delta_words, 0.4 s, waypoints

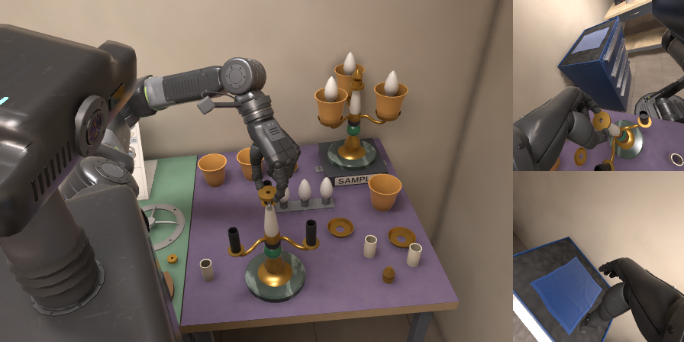R 307 301 -105, 0 100 0, 93 0 37, 96, tips 15 -12 123, 21 106 124, 4 106 125, -13 107 122, -28 104 102. L -20 542 616, -13 98 -11, -66 0 75, 20, tips 15 -23 124, 15 -71 125, 7 -44 64, -10 -42 58, -22 -41 52. Base. Camera 811, -5 62 78, 100 8 0

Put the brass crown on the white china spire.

R right 0 tipaway 0 L right 1 down 10 away 1 tipaway 0 close 15t500493499i501507499m500500500r500501500l500500500 B500500500
